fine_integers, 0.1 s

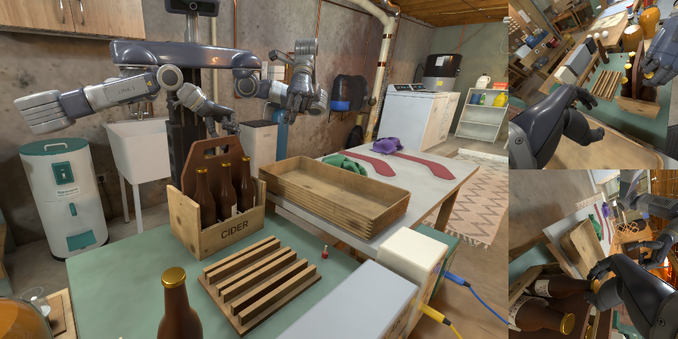R 375 -31 258, 46 14 -87, -20 98 5, 20, tips 15 28 124, 24 64 126, 6 63 125, -10 42 56, -22 42 51. L 428 153 331, -10 -14 -98, -82 58 0, 45, tips 15 -17 124, 24 -76 125, 7 -77 125, -10 -40 66, -21 -39 59. Base. Camera 1034 -359 463, -78 51 -36, 53 85 3
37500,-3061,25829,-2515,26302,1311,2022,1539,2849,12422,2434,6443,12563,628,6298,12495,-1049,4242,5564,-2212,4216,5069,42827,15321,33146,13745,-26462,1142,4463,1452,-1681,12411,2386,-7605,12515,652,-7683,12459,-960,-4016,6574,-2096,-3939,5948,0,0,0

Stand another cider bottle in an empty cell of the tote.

37327,-3747,23732,-2511,26287,1324,528,1738,5293,11524,2198,5091,12139,575,5210,11999,-1072,4266,5548,-2167,4215,5054,42821,15287,33195,13747,-26466,1133,4478,1458,-1690,12413,2385,-7657,12515,649,-7688,12455,-965,-4091,6578,-2071,-3943,5959,-7,3,0
